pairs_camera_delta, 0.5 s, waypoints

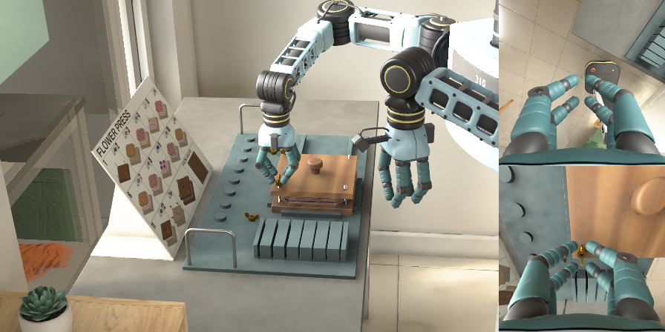R 68 20 1928, 5 88 47, 98 4 -17, 10, tips 19 -13 131, 19 13 131, -19 14 131, -19 -13 131. L 259 48 1401, 5 88 47, -27 -44 86, 8, tips 19 12 131, 19 -12 131, -19 -12 131, -19 12 131. Base. Camera 1028, -5 -88 -47

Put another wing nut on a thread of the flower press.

R: position x=-29 y=-21 z=-30 rotation rx=-2.5 ry=-25.9 rz=-14.3 grip=+1 thumb thumb_x=+0 thumb_y=+0 thumb_z=+0 index index_x=+0 index_y=+1 index_z=+0 middle middle_x=+0 middle_y=+0 middle_z=+0 ring ring_x=+0 ring_y=-1 ring_z=+0 | L: position x=+0 y=+0 z=+0 thumb thumb_x=+0 thumb_y=+0 thumb_z=+0 index index_x=+0 index_y=+0 index_z=+0 middle middle_x=+0 middle_y=+0 middle_z=+1 ring ring_x=+0 ring_y=+0 ring_z=+0 | base forward=+0 left=+0 turn_left=+0.0
